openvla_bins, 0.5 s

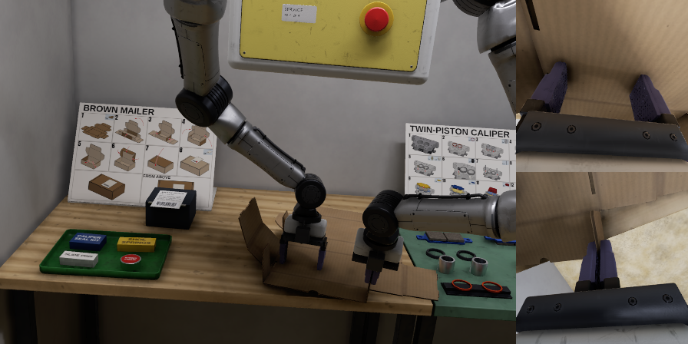R 246 220 1222, -4 80 60, 96 19 -20, 2. L 106 213 1370, -9 97 21, 97 14 -22, 80. Base. Camera 664, 6 -94 -33

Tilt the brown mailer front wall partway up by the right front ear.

133 108 154 56 122 134 10 128 128 128 128 128 128 217 128 128 128
